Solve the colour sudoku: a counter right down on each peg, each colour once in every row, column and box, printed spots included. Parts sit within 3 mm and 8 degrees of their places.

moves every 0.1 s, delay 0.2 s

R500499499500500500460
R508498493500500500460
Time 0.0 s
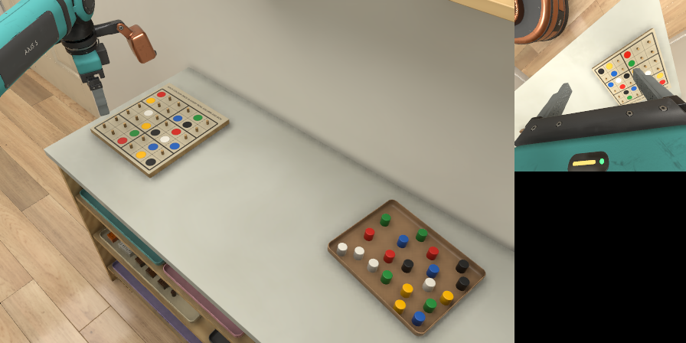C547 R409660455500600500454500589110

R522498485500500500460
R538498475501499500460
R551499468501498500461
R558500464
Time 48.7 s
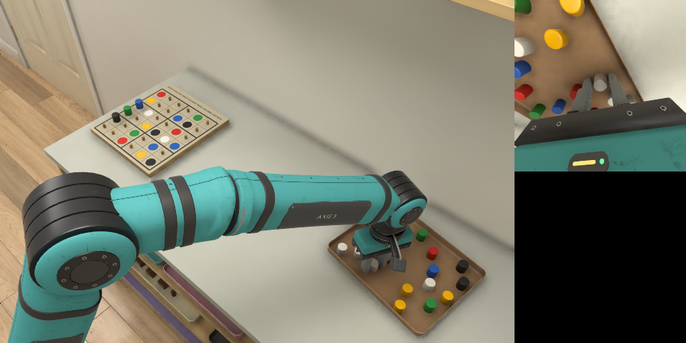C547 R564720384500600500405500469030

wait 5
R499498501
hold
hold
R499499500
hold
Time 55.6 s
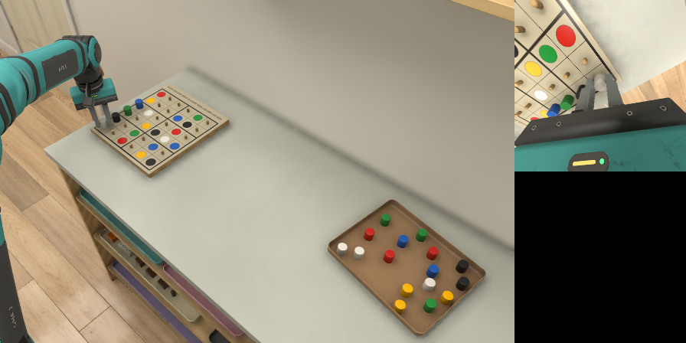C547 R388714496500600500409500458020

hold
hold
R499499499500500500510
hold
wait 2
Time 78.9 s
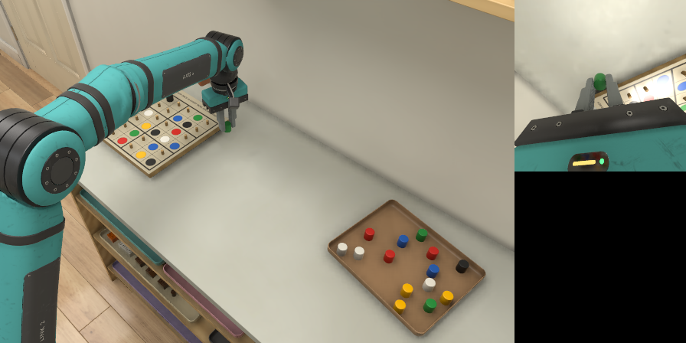C547 R478705483500600500416500446020

R439499542500503501500
R439498542
R438499541501502501500
R438498540501502500500
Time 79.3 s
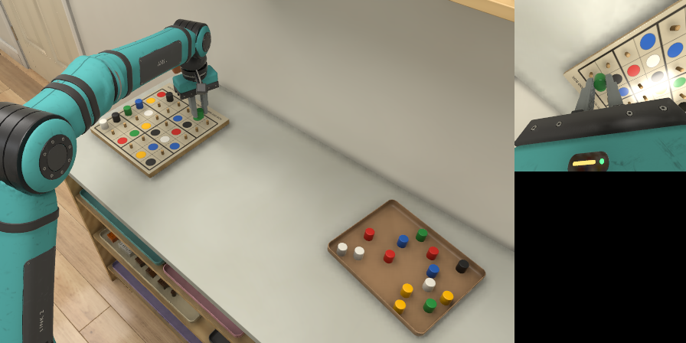C547 R456705499500600499414500449020

R440499539501502500500
R444502537500502500500
R453505531500502500500
R464508524
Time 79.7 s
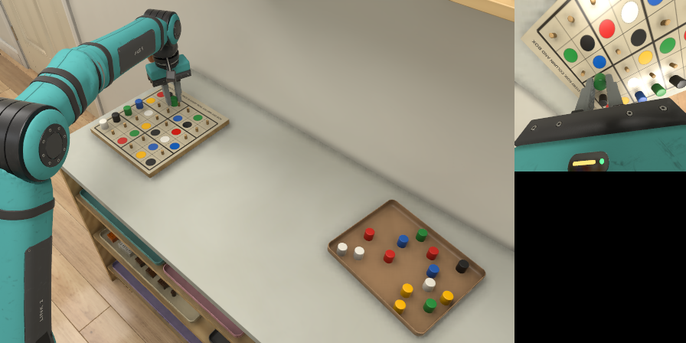C547 R438705511500600500413500451020

R478506514
hold
hold
R499499499501500501500
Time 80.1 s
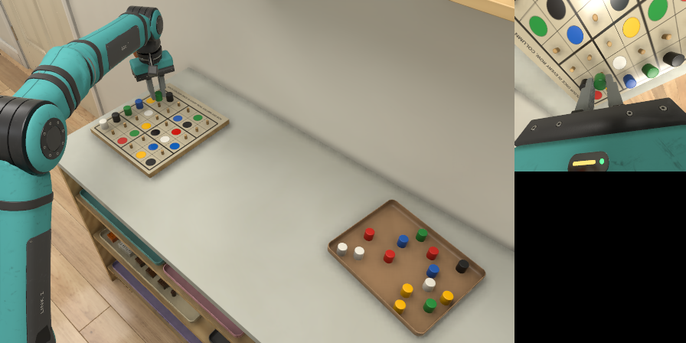C547 R424708520501600499412500452020

hold
hold
hold
R499499499
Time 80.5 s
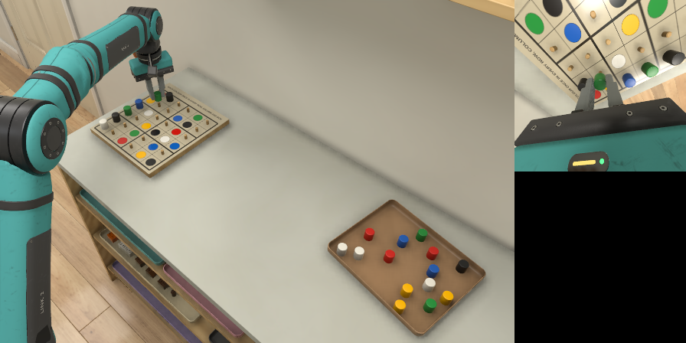C547 R424708521500600500412500452020

R499502499
R499504499
R500505499
R500505499
R500505499
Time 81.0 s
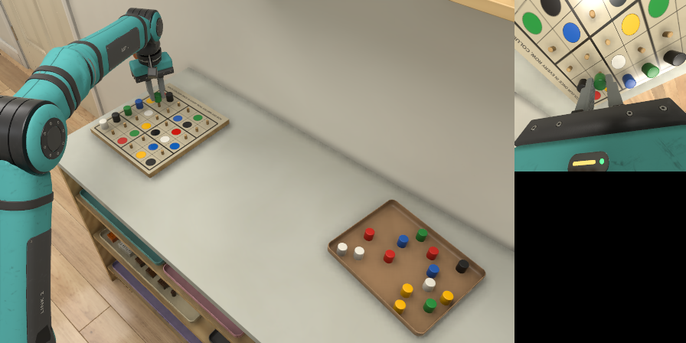C547 R424709521500600500412500452020

R499506499
R499506499
R499506499
R500506499
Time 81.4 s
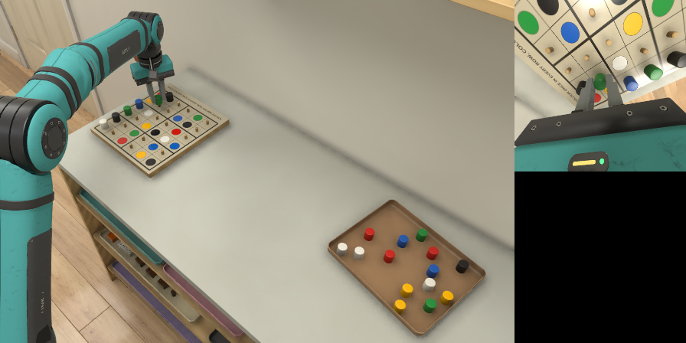C547 R424712521500600500412500452020

R500506499
R500505499
hold
hold
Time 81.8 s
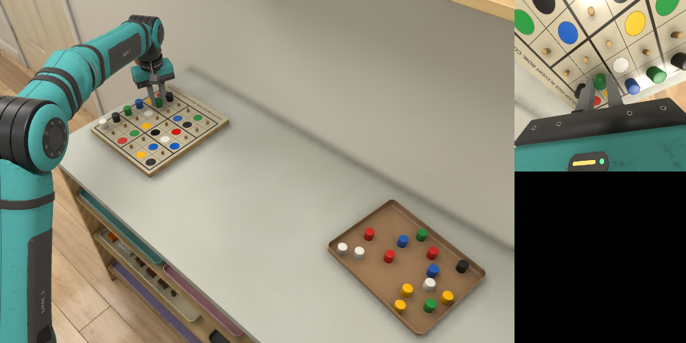C547 R424714521500600500412500452020

R500500499500500500510
hold
hold
hold
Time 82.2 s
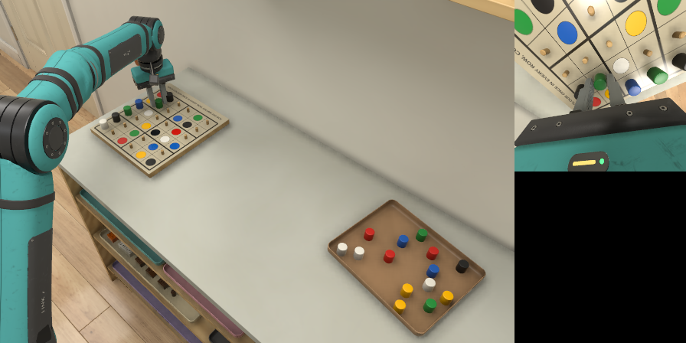C547 R424715521500600500412500452030

R499496499
R500486498
R502474496
R516469485
R532473472500501499500
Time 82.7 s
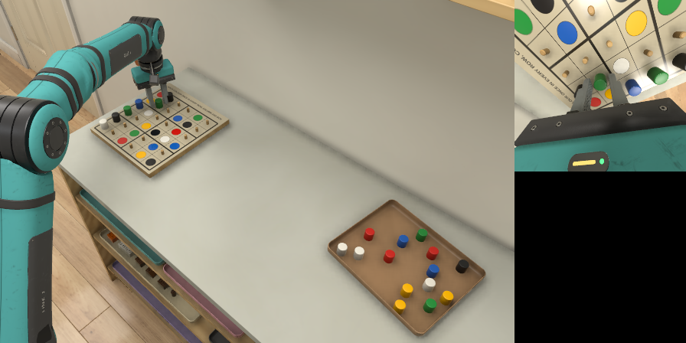C547 R424715521500600500412500452030

R547482461
R553490455500502500500
R555495453500502500500
R555497453500502500500
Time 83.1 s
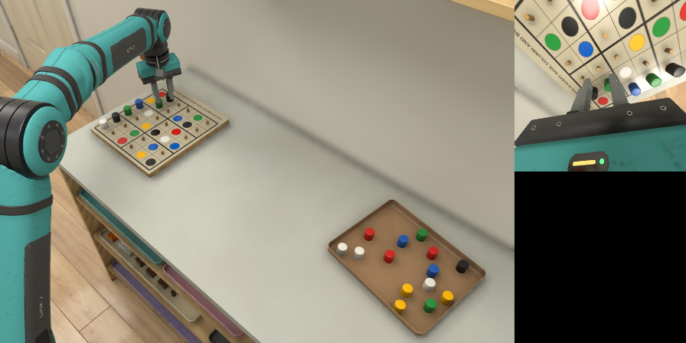C547 R432706514500600500412500453030

R556498452500502500500
R556498452500502500500
R556499452500502499500
R556498452500502499500
